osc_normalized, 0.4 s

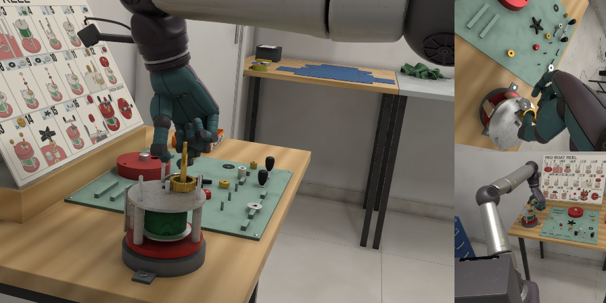R 587 -112 104, -4 48 -88, -45 -79 -41, 20, tips 17 22 106, 17 71 108, 7 44 74, -10 40 66, -21 39 60. Base. Camera 588 554 339, -10 -95 -29, -99 8 8

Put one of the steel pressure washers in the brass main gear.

[-0.005, 0.009, -0.071, 0.019, -0.001, -0.014, 0.59, 0.000, 0.000, 0.000, 0.000, 0.000, 0.000, 0.000, 0.000, 0.000, 0.000, 0.000, 0.000, 0.000, 0.000, 0.000, 0.000, 0.000, 0.000]
